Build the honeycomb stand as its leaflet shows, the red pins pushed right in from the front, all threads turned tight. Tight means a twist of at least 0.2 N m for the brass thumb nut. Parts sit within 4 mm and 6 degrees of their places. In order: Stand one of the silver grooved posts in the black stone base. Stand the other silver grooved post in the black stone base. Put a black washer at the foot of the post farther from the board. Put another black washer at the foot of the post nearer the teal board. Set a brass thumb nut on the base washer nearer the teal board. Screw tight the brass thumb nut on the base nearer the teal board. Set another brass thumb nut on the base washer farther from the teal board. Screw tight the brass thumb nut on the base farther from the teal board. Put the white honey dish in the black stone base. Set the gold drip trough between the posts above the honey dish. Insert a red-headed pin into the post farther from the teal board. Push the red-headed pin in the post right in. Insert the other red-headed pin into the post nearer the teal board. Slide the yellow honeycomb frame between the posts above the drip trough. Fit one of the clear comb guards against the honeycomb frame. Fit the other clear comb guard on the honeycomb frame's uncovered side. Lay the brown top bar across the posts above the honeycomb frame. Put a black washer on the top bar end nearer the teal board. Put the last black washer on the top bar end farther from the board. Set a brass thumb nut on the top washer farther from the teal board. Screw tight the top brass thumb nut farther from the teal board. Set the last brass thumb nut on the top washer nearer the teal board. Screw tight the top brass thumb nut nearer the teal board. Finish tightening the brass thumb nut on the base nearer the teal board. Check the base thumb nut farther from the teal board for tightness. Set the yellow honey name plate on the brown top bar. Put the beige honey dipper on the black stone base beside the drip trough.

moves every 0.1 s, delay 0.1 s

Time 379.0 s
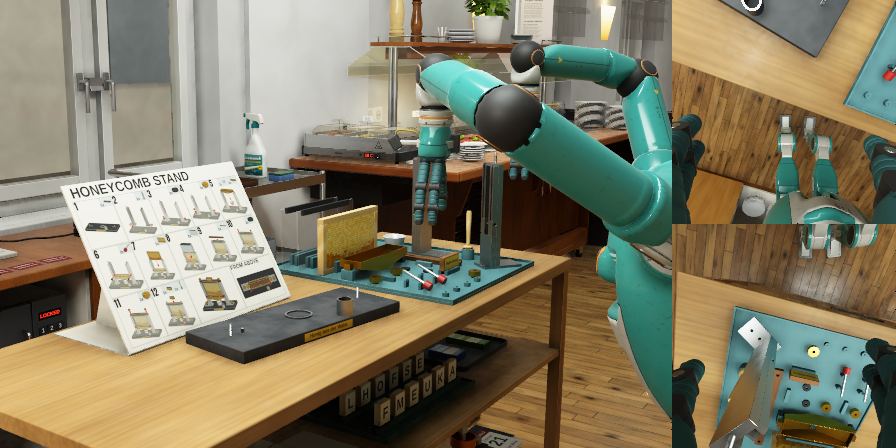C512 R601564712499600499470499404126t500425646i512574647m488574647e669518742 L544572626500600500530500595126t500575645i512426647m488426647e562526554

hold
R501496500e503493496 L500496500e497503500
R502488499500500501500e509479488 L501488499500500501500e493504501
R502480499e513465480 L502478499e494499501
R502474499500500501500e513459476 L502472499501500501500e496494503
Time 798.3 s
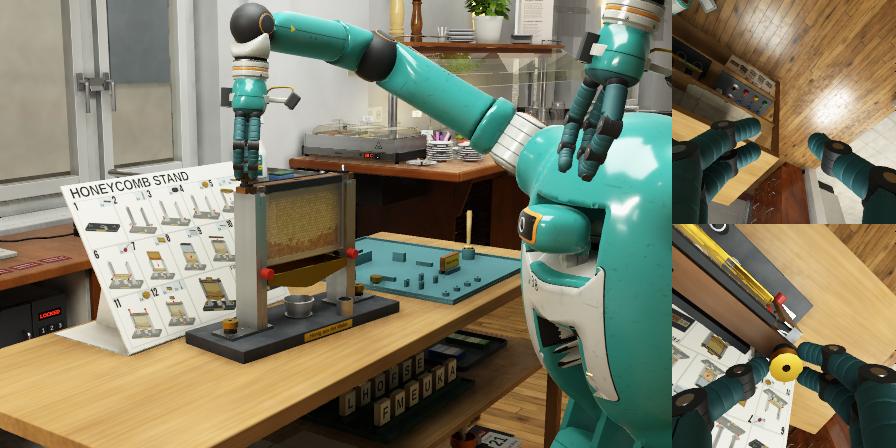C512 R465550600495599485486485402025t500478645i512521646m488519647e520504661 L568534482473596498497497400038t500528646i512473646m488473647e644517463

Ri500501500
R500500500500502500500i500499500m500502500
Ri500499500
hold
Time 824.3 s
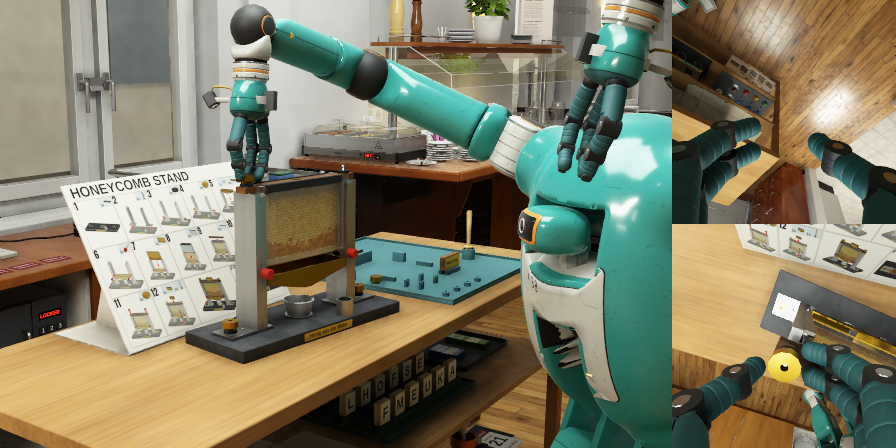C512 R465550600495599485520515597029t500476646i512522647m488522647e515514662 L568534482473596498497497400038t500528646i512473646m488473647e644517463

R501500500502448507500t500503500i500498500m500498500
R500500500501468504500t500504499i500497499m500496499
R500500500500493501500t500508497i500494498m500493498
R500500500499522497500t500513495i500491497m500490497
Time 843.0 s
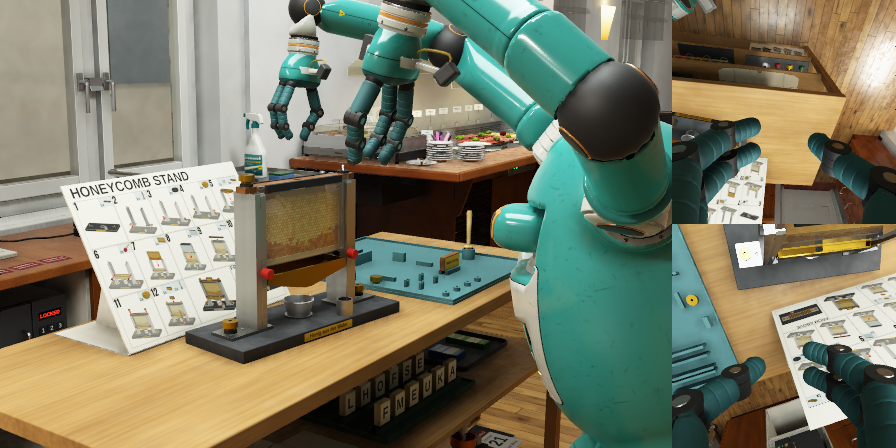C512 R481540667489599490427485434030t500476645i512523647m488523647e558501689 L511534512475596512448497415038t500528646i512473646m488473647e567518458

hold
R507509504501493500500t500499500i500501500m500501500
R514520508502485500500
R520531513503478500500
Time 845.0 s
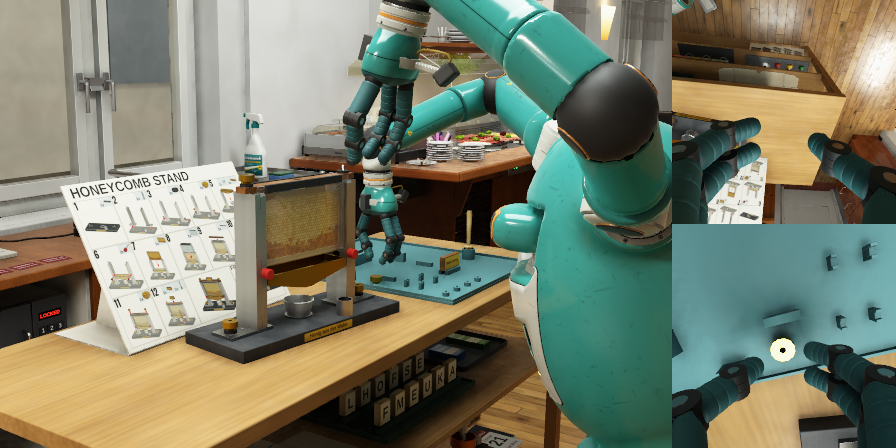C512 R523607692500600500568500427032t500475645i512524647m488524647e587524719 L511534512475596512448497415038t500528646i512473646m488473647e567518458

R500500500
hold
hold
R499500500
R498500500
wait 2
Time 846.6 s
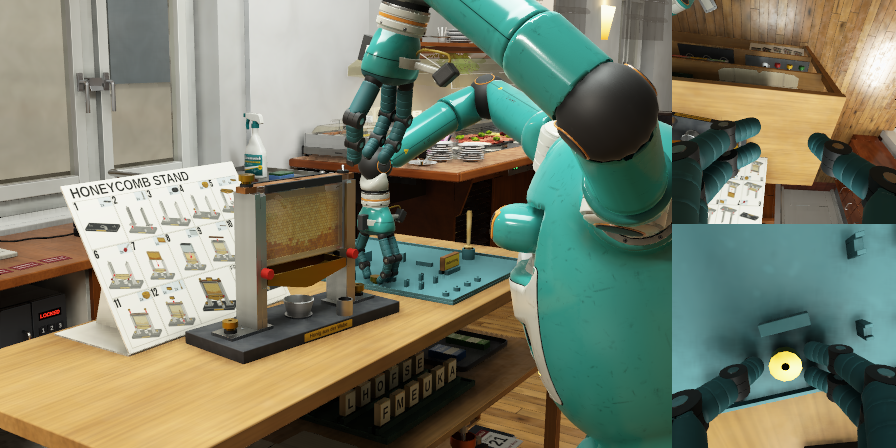C512 R522617692500600499568499426032t500475645i512524647m488524647e583527718 L511534512475596512448497415038t500528646i512473647m488473647e567518458

Rt500504500i500495500m500496500
Rt500505500m500495500
Ri500495500m500495500
Rt500505500i500494500m500495500
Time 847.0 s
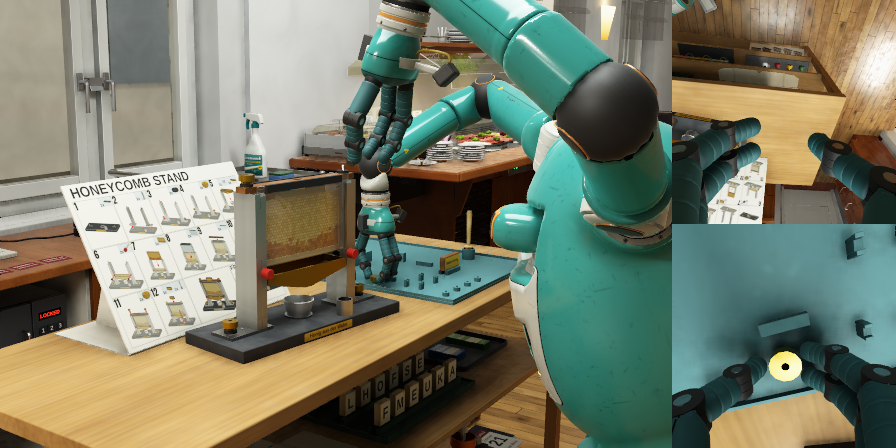C512 R521617692500600499568499426024t500479645i512520647m488520647e583527718 L511534512475596512448497415038t500528646i512473646m488473647e567518458

Rt500504500i500495500m500495500
Rt500505500m500495500
Rt500509496i500493497m500493497
Rt500518492i500486494m500487494
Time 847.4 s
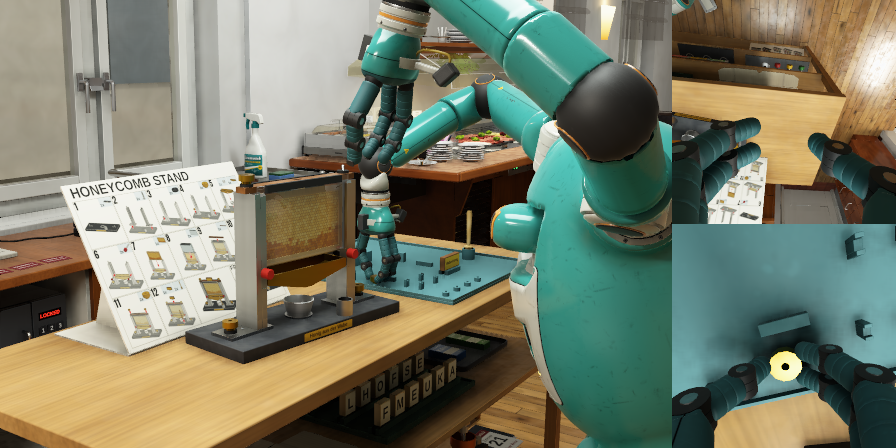C512 R521617692500600499568499426018t500482646i512517647m488517647e583527718 L511534512475596512448497415038t500528646i512473646m488473647e567518458

Rt500519490i500484493m500485493
Rt500517492i500487494m500487495
Rt500518492i500485494m500486495
Rt500518492i500484494m500485494
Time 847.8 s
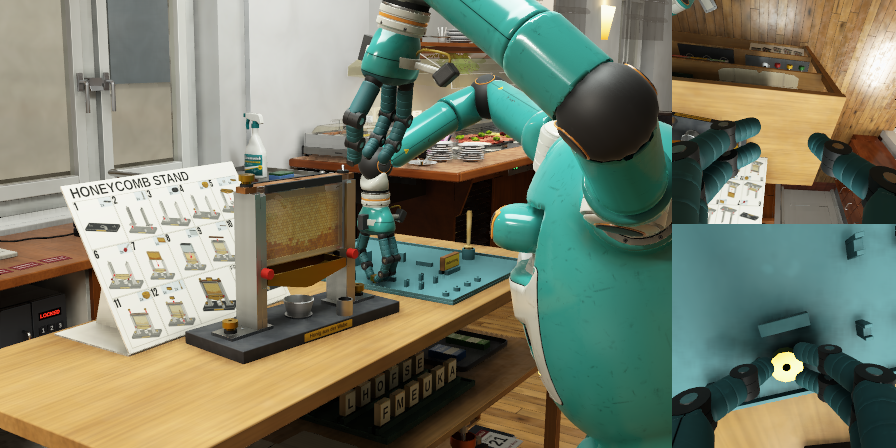C512 R521617692500600499568499426015t500484644i512516646m488516646e583527718 L511534512475596512448497415038t500528646i512473646m488473647e567518458

Rt500519492m500484494
R500498500
R499489499500499500500
R499478498500495500500
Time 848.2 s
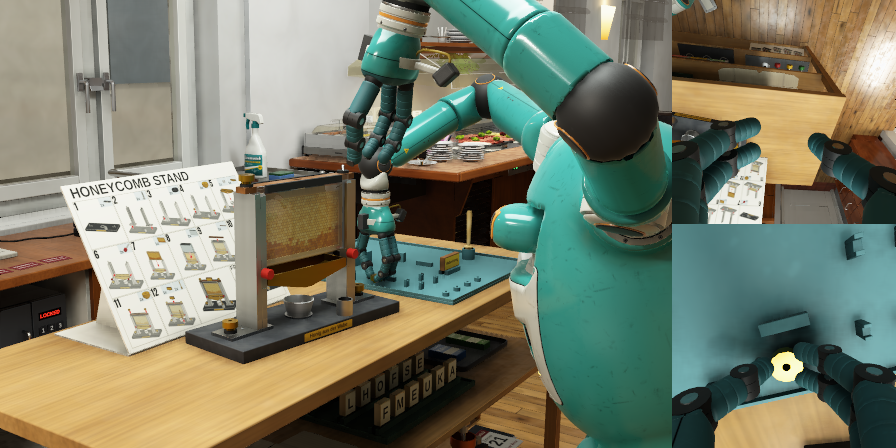C512 R521616692500600499568499426015t500483644i512516646m488516646e583527718 L511534512475596512448497415038t500528646i512473646m488473647e567518458

R497472493500481500500
R495471487500467500500t500518492m500486495e499491496
R494471483500460500500e495490495
R493472482500458499500e493491495
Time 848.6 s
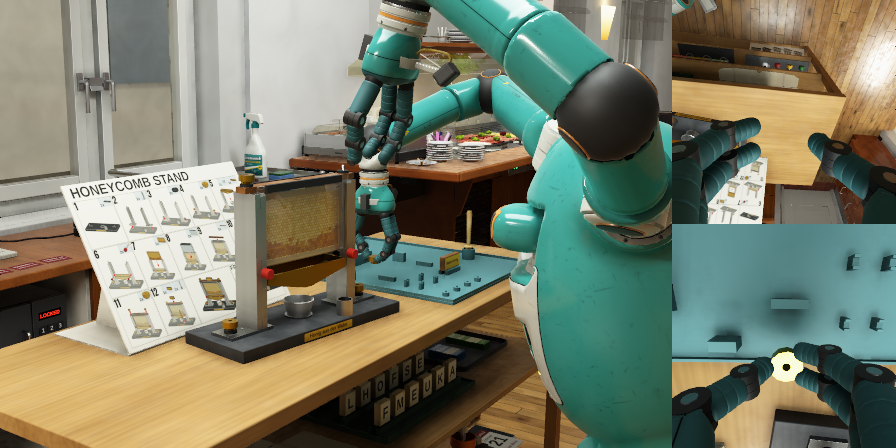C512 R520604688500600500589500454015t500483644i512516646m488516646e585524718 L511533512475596512448497415038t500528646i512473646m488473647e567518458

R493473483500458499500i500485494
R493473484500458500500t500517493
R494473483500457499500
R494473483500457499500
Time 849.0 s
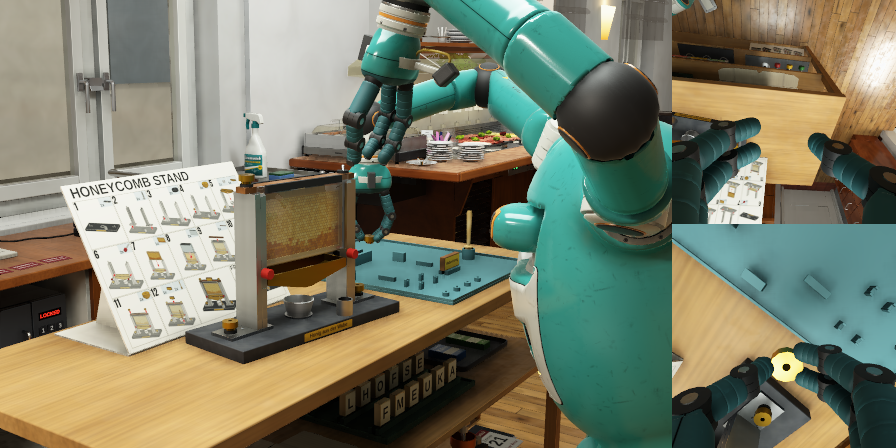C512 R517590679500600500597500526015t500483645i512516646m488516646e581520715 L511534512475596512448497415038t500528646i512473646m488473647e567518458

R493473482499458499500e492491493
R493473483499458499500e490490492
R494472483500457500500e489491491
R494472483500457500500e490492492
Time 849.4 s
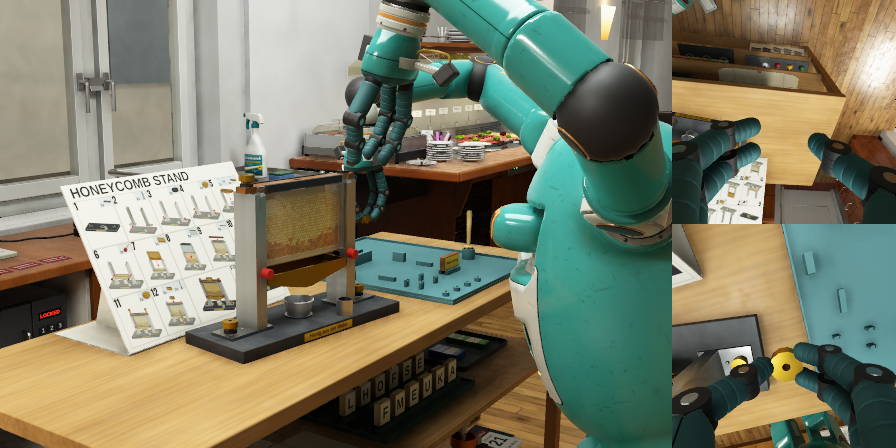C512 R514580672500600500568500574015t500483645i512515646m488516646e577517713 L511534512475596512448497415038t500528646i512473646m488473647e567518458

R494474483499458499500e489492491
R493473483499458499500
R493472483500458500500
R494473483500458500500
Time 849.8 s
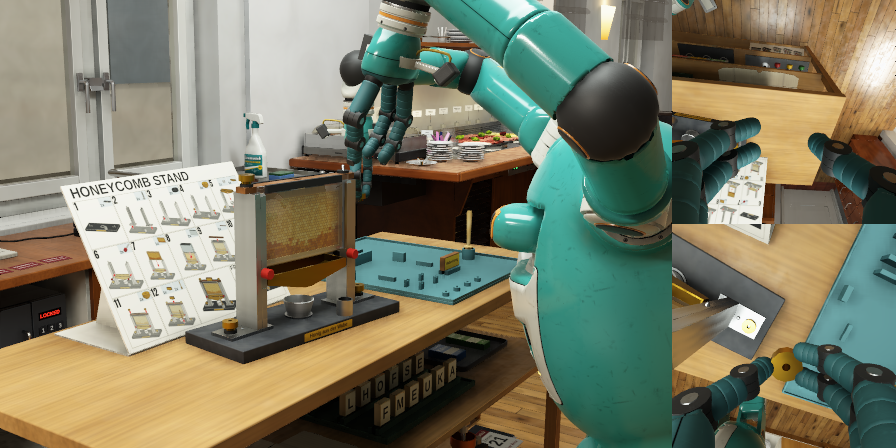C512 R511566664500600500502500600015t500483645i512515646m488516646e571513708 L511534512475596512448497415038t500528646i512473646m488473647e567518458

R494473483500457499500t500516493i500486495m500487495
R493473483500457499500e487491487
R493473483500458499500e487490486
R494473482499458499500e487492486
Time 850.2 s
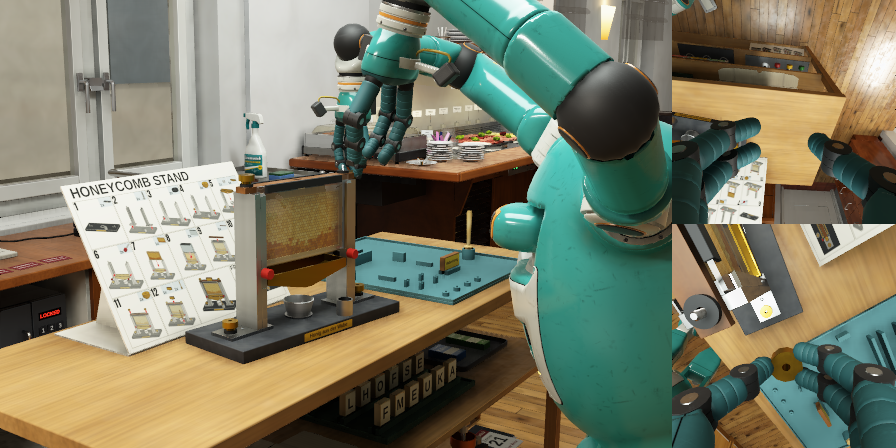C512 R509554656500600500441500581015t500483645i512516646m488516646e565509702 L511533512475596512448497415038t500528646i512473646m488473647e567518458

R494474483499457499500e486494486
R493472483500457500500e487492484
R493472483500458500500
R494474483500459500500
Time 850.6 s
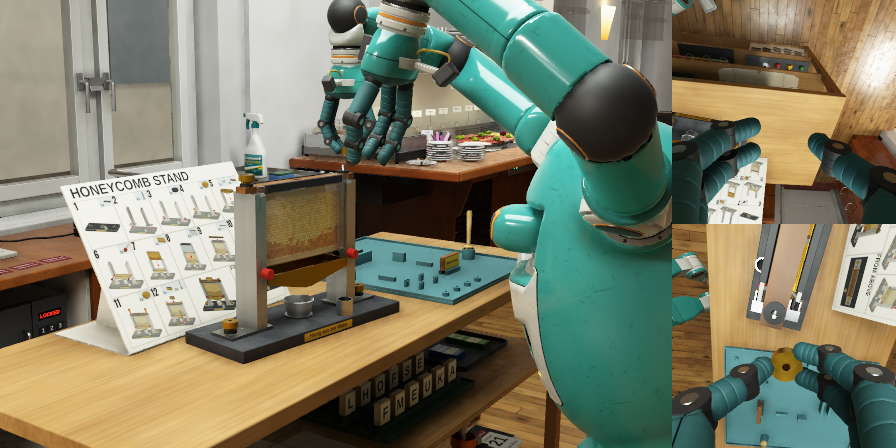C512 R506542648500600500404500528015t500483645i512515646m488516646e559506695 L511534512475596512448497415038t500528646i512473646m488473647e567518458

R494477484500461499500
R495482487500466499500
R497497492500479500500
R499510497500491500500
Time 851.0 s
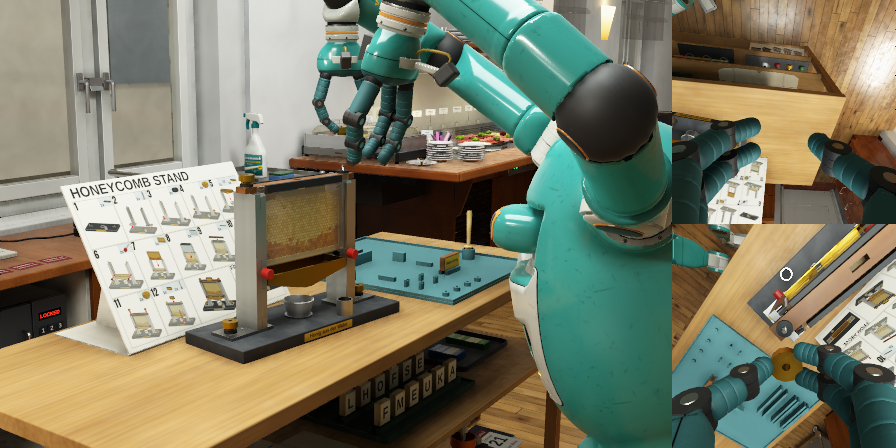C512 R504535643500600500402500481015t500483645i512515646m488516646e554505689 L511534512475596512448497415038t500528646i512473646m488473647e567518458

R500510499
hold
R500500500
hold
R500501500
R501503499
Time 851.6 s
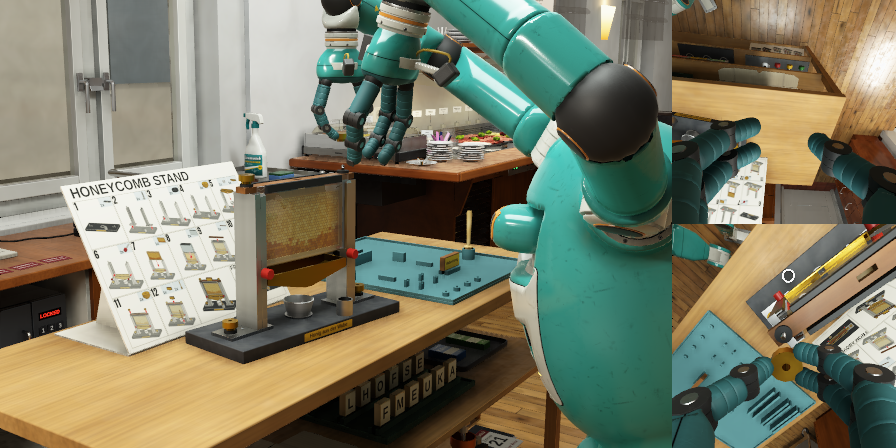C512 R504538643500600500402500478015t500483645i512515646m488516646e554506690 L511534512475596512448497415038t500528646i512473646m488473647e567518458

R502506497
R502505497
hold
hold
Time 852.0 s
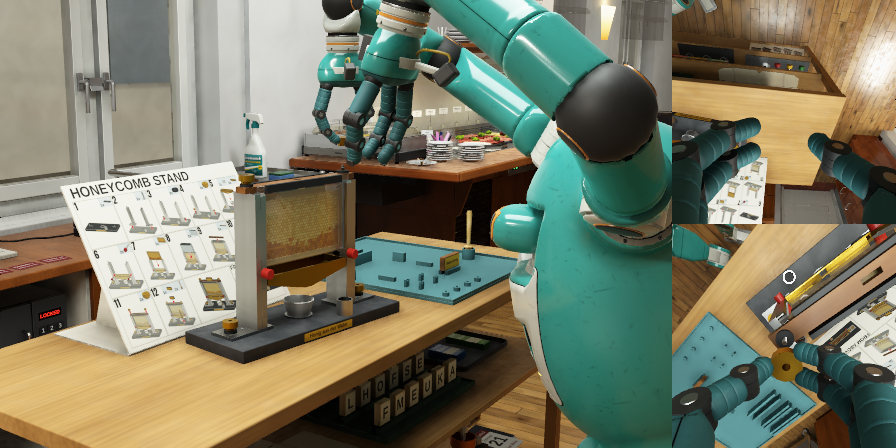C512 R505539642500600500402500478015t500483645i512515646m488516646e554507690 L511534512475596512448497415038t500528646i512473646m488473647e567518458

hold
R501509500e503500503
R501516500
R500516500
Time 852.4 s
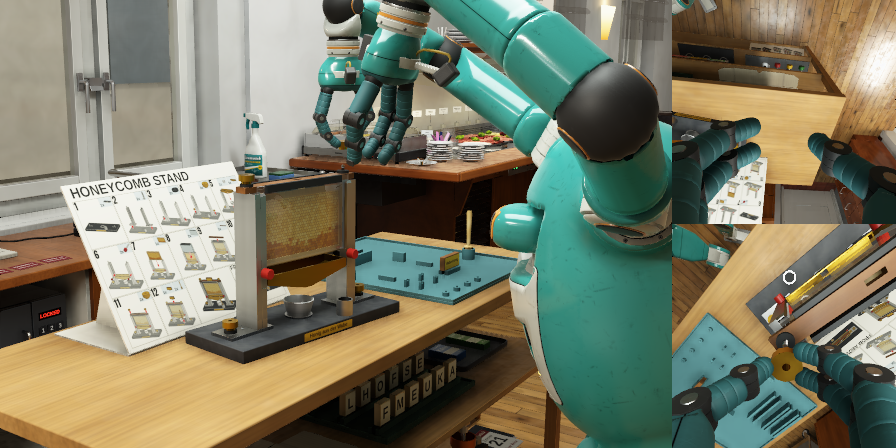C512 R505543642500600500402500479015t500483645i512515646m488516646e555507691 L511533512475596512448497415038t500528646i512473646m488473647e567518458

R500514500
R500511500
R500509500
R500507500
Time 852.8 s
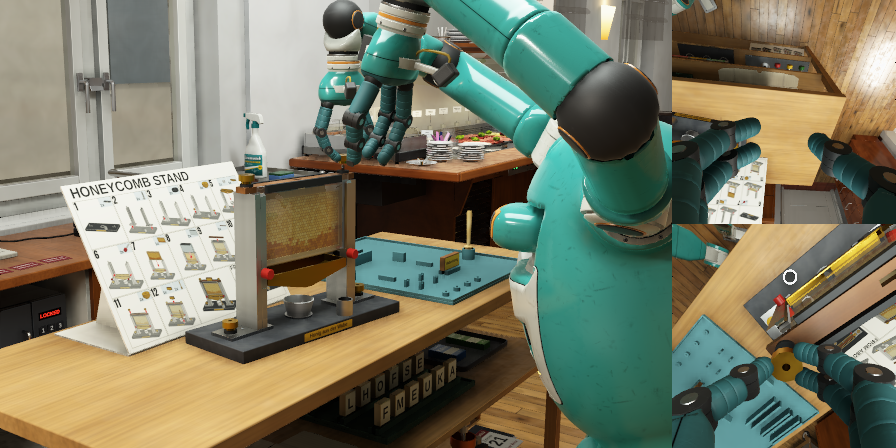C512 R505548642500600500402500479015t500483645i512515646m488516646e554510693 L511534512475596512448497415038t500528646i512473646m488473647e567518458

R500505500
R500503500
hold
hold
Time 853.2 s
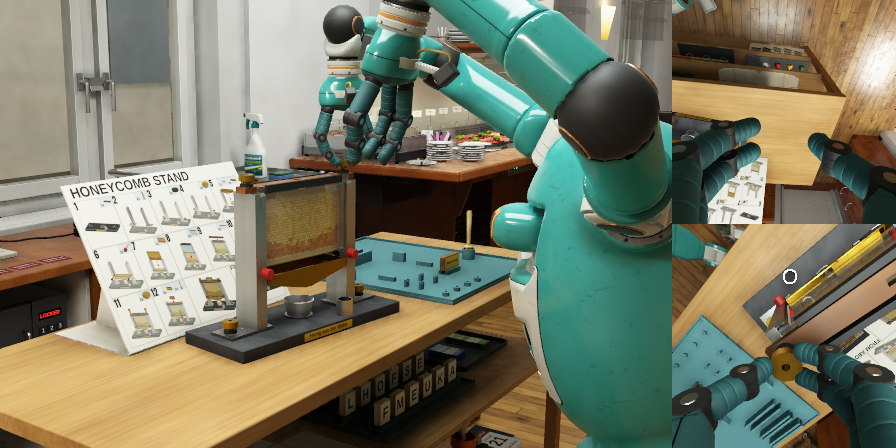C512 R505550642500600500402500479015t500483645i512515646m488516646e555510693 L511534512475596512448497415038t500528646i512473646m488473647e567518458

R500500500500524500500t500512495i500490496m500490496
R500500499500549501500t500510497i500492497m500493498e504493499
R500500499500557501500t500508497i500493497m500494498
R500500499500557501500t500507498i500494498m500495498e505491498
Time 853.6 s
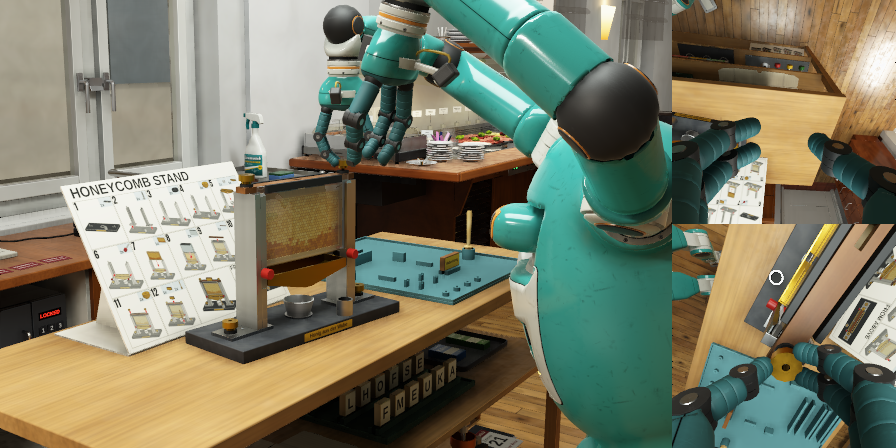C512 R505550641500600500406500535016t500482645i512515646m488516646e556508693 L511534512475596512448497415038t500528646i512473646m488473647e567518458

R499500500500558501500t500506498i500495498m500496498
R499501499501558501500t500505499i500495499m500496499
R499501500501558501500i500496499e504489496
R499500500500558501500
